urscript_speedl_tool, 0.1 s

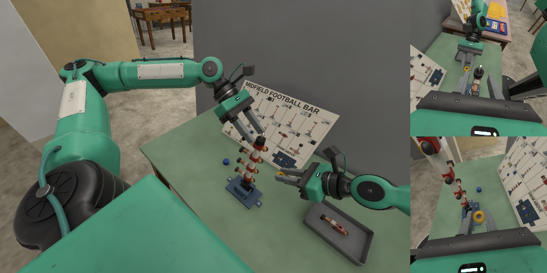R 250 445 285, -55 59 59, 73 -1 69, 27. L 138 301 326, 58 59 -56, -69 0 -73, 43. Base. Camera 607, 0 69 72, 100 0 0

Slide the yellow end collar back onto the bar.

speedl(in_tool([0.195, -0.054, -0.098, 0.00, 0.00, 0.00]), a=5) # right
rq_move(200) # right
speedl(in_tool([-0.128, -0.018, -0.116, 0.01, -0.22, 0.01]), a=5) # left
rq_move(145) # left
set_base([0.000, 0.000, 0.00])
